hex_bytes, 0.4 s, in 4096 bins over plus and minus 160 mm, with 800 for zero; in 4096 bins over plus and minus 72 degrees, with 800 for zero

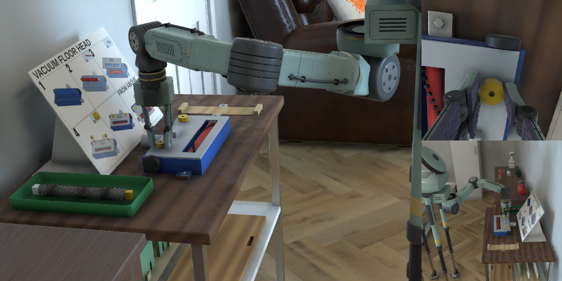R -171 626 1550, 1 100 0, -99 1 16, 26. Base. Camera 696, -3 38 92, 100 8 0

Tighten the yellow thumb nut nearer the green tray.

800800800800800800FF9800800800
